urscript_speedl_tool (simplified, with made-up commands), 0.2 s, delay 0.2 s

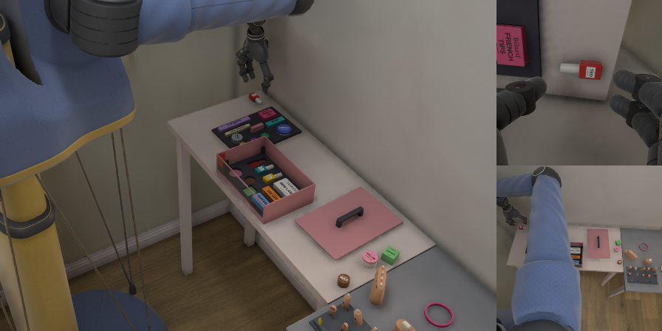R 84 1234 1889, 7 100 3, -60 1 80, 70, tips 0 -47 177, 15 45 178, -15 46 178. Camera 1325, 3 65 76, 100 -4 0

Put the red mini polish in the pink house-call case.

speedl(in_tool([0.003, 0.001, 0.009, 0.00, 0.00, 0.00]), a=5)
rq_move(137)
set_thumb([0.000, 0.000, 0.000])
set_index([0.000, 0.000, 0.000])
set_middle([0.000, 0.000, 0.000])
